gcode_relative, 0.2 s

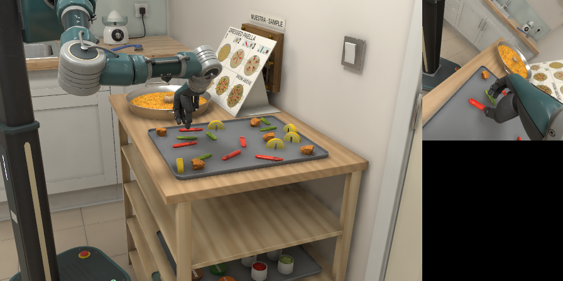R 243 -403 80, 0 1 -100, 29 96 0, 27, tips 15 26 125, 24 68 126, 6 67 125, -10 40 66, -21 39 60. Base. Camera -541 -1327 519, 64 66 -38, 72 -69 1

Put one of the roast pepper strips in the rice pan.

G91 G1 X0.8 Y0.0 Z-0.1 A0.0 B0.0 C0.0 S26.6
